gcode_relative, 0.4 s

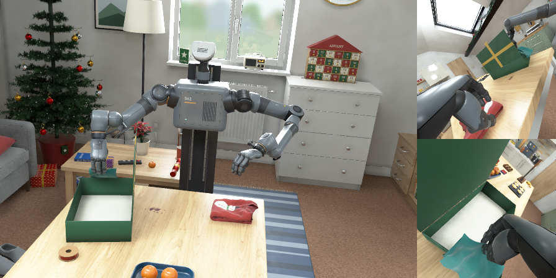R 605 -386 147, -22 -3 -97, 96 16 -22, 0, tips 17 45 120, 25 58 124, 6 57 123, -13 54 121. L 455 205 124, 33 -36 -87, -68 56 -48, 27, tips 17 -25 124, 26 -69 124, 6 -69 124, -15 -69 121. Base. Camera 2262 75 917, -94 -1 -34, -4 100 7

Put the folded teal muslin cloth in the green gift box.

T1 G91 G1 X7.3 Y1.6 Z-7.4 A-0.4 B0.4 C0.0 S0.0
